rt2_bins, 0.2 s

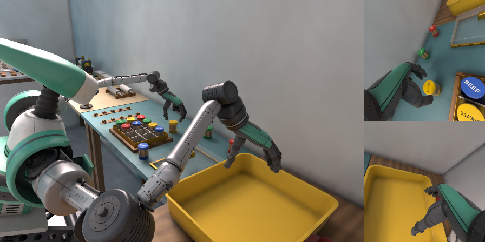R 550 -471 189, 0 0 -100, 87 -50 0, 96, tips 15 -12 123, 21 106 124, 4 106 125, -13 107 122, -28 104 102. L 689 116 76, 0 1 -100, -76 65 1, 53, tips 15 -13 124, 24 -81 125, 6 -80 125, -10 -41 66, -22 -39 59. Base. Camera 81 -819 541, 53 75 -39, 83 -56 4

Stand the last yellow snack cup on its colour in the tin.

0 128 128 128 128 128 128 0 128 128 128 128 128 128 128 128 128 128 128 128 128 128 128 128 128 117 128 128 128 140 128 123 128 128 132 128 128 132 128 128 128 128 128 128 128 128 128 128
